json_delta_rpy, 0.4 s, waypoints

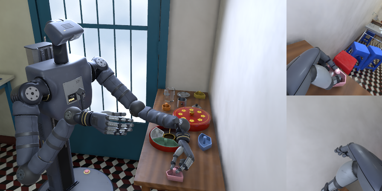R 535 -114 300, 66 74 -12, 74 -62 25, 96, tips 15 -12 123, 21 106 124, 4 106 125, -13 107 122, -28 104 102. L 704 8 42, -17 -80 -58, -98 21 0, 5, tips 15 -31 124, 16 -58 126, 7 -43 74, -10 -40 66, -21 -39 60. Camera 1035 -767 786, -49 76 -43, 83 55 1

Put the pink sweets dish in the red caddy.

{"left": {"position": {"x": 0.2, "y": 0.0, "z": 3.6}, "grip": 0.00, "thumb": {"thumb_x": 1.0, "thumb_y": -12.0, "thumb_z": -3.0}, "index": {"index_x": 2.0, "index_y": 11.0, "index_z": -4.0}, "middle": {"middle_x": 0.0, "middle_y": -0.1, "middle_z": -5.2}, "ring": {"ring_x": 0.0, "ring_y": 0.0, "ring_z": -5.3}, "little": {"little_x": 1.0, "little_y": -1.1, "little_z": -5.2}}}
